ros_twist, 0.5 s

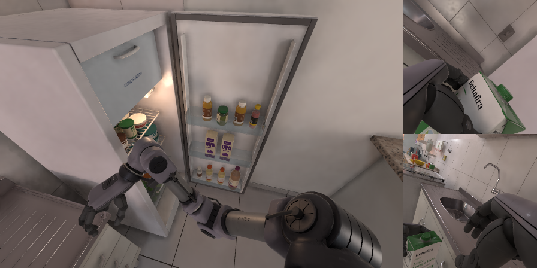R 481 -87 1047, -5 50 -87, 50 76 41, 36, tips 15 21 125, 23 73 125, 5 72 125, -11 40 66, -27 38 59. L 450 98 857, 44 -89 -10, -90 -44 -2, 83, tips 15 5 125, 25 -93 126, 5 -94 126, -15 -95 122, -37 -90 109. Base. Camera 194 -74 1516, 30 -65 -70, -91 -42 0

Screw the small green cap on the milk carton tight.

right_twist: {linear: {x: 0.000, y: 0.000, z: 0.000}, angular: {x: 0.00, y: 0.00, z: 0.00}}
right_gripper: {position: 0.036}
right_thumb: {thumb_x: 0.000, thumb_y: 0.000, thumb_z: 0.000}
right_index: {index_x: 0.000, index_y: 0.000, index_z: 0.000}
right_middle: {middle_x: 0.000, middle_y: 0.000, middle_z: 0.000}
right_ring: {ring_x: 0.000, ring_y: 0.000, ring_z: 0.000}
right_little: {little_x: 0.000, little_y: 0.000, little_z: 0.000}
left_twist: {linear: {x: 0.000, y: 0.000, z: 0.000}, angular: {x: 0.00, y: 0.00, z: 0.00}}
left_gripper: {position: 0.068}
left_thumb: {thumb_x: 0.000, thumb_y: 0.000, thumb_z: 0.000}
left_index: {index_x: 0.000, index_y: 0.000, index_z: 0.000}
left_middle: {middle_x: 0.000, middle_y: 0.000, middle_z: 0.000}
left_ring: {ring_x: 0.000, ring_y: 0.002, ring_z: 0.001}
left_little: {little_x: 0.000, little_y: 0.000, little_z: 0.000}
cmd_vel: {linear: {x: -0.037, y: -0.075}, angular: {z: -0.484}}
